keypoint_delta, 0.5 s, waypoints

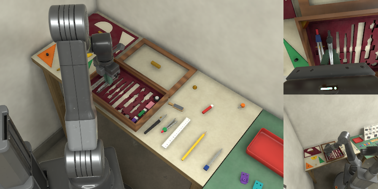R -139 1115 934, 2 100 2, 76 0 -65, 12. Base. Camera 1148, 0 79 61, 100 0 0

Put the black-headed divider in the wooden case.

R502501500508499492490499507 B501499500
